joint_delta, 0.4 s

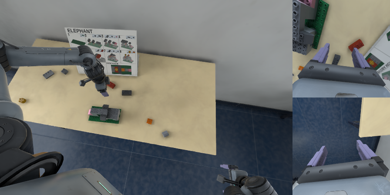R joints -15 5 7 122 20 -109 32, 330 -330 137, 0 0 -100, 84 54 0, 94. L joints 50 76 -85 103 -59 -16 68, 339 445 97, 0 0 -100, 69 72 0, 73. Torso joints 517. Base. Camera 205 34 864, 29 22 -93, 60 -80 0

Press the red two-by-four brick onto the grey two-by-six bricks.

L482452531385503526709500 B500500500
